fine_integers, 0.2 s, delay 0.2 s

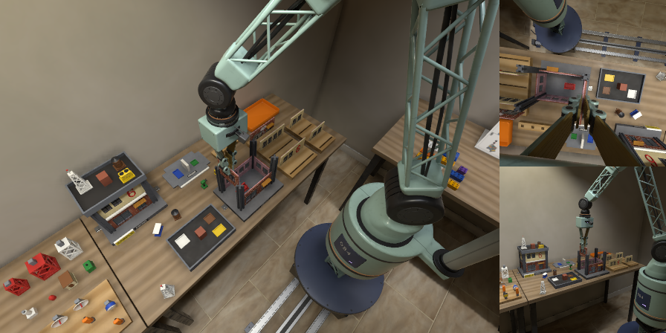R 414 -433 228, 0 0 -100, 98 19 0, 5. Base. Camera 640 36 930, -33 -49 -80, -83 55 1
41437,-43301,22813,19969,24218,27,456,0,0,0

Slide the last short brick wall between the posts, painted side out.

41455,-43330,15416,19945,24193,26,0,-5,0,1
